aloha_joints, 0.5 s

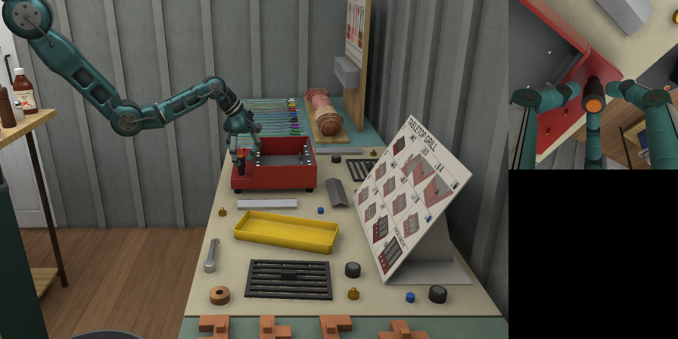R joints 15 28 83 -7 -71 -169, 578 -144 110, 0 0 -100, -90 43 0, 35, tips 0 -26 152, 22 13 152, -22 13 152. Torso joints 792. Base. Camera -117 -1259 627, 51 77 -39, 82 -57 -3
[0.257, 0.490, 1.440, -0.128, -1.243, -2.955, 0.24, 0.000, -0.026, 0.152, 0.022, 0.013, 0.152, -0.022, 0.013, 0.152, 0.792, 0.000, 0.000, 0.000]

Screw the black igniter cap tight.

[0.234, 0.501, 1.433, -0.242, -1.280, -2.784, 0.13, 0.000, -0.017, 0.150, 0.012, 0.007, 0.149, -0.012, 0.007, 0.149, 0.792, 0.000, 0.000, 0.000]
